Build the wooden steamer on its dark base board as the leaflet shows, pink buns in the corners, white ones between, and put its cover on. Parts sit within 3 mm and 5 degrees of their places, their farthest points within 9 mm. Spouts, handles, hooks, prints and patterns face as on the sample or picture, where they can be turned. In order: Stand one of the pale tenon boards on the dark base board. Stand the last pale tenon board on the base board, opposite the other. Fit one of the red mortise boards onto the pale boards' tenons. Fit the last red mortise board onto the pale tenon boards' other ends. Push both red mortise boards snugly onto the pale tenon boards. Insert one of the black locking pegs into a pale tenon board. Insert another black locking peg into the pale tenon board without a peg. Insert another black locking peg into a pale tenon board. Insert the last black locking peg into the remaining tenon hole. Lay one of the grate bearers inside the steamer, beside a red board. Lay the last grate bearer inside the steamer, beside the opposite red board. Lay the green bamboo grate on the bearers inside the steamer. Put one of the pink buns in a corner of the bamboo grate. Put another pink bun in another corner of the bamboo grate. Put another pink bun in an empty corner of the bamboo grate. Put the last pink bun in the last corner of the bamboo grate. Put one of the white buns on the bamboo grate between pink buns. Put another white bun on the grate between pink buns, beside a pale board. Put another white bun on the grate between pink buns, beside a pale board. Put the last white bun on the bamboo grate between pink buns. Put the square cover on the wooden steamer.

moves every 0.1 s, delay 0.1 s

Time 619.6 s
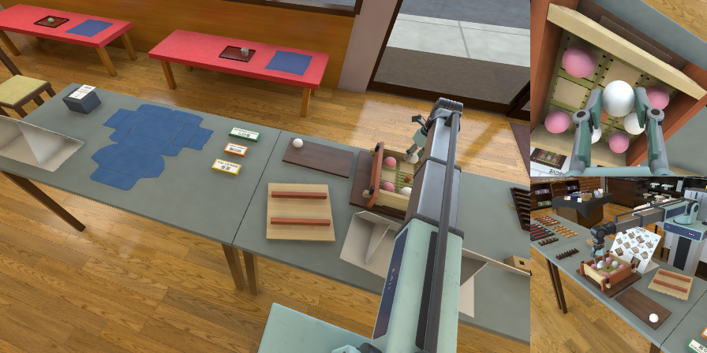C553 R647691416500600500598500517040e635633394

R500500500
hold
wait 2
R500506500
R500513500
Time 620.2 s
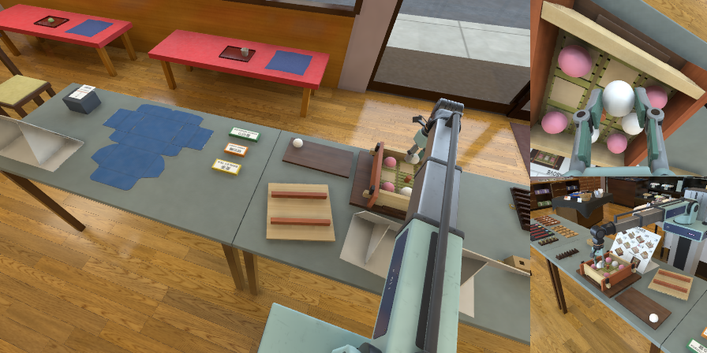C553 R647692416500600500598500517040e635633394

R500524500
R500532500
R500531500
R500523500
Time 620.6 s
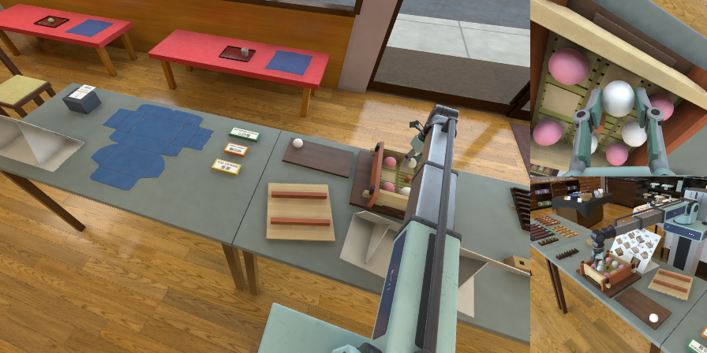C553 R648701416500600500598500517040e635641394

R500513500
hold
hold
R500501500
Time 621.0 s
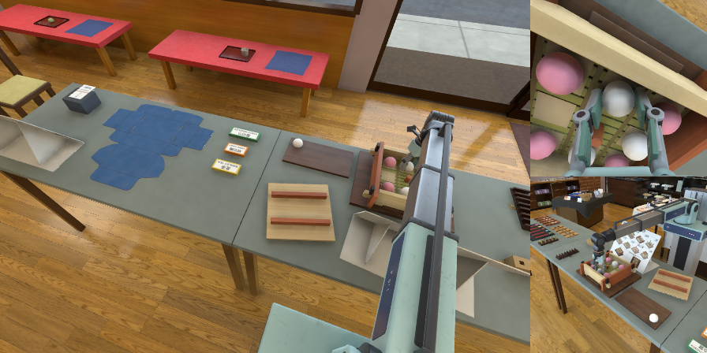C553 R648704416500600500598500517040e635644394

hold
hold
R500501500500500500512
hold
hold
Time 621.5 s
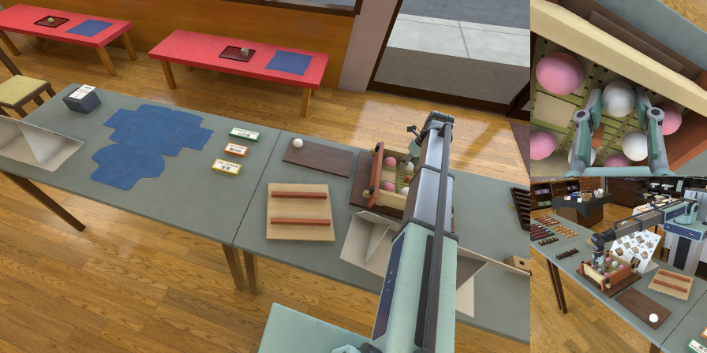C553 R648704416500600500598500517040e635644394

hold
hold
hold
R500496500
R500490500
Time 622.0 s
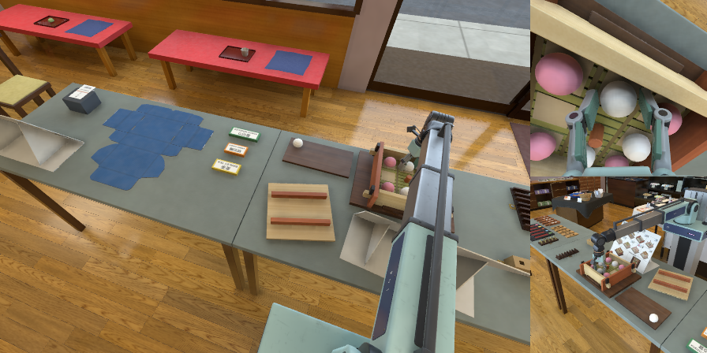C553 R647704416500600500598500517052e635644394

R498480501
R494471503
R481468508
R462472515
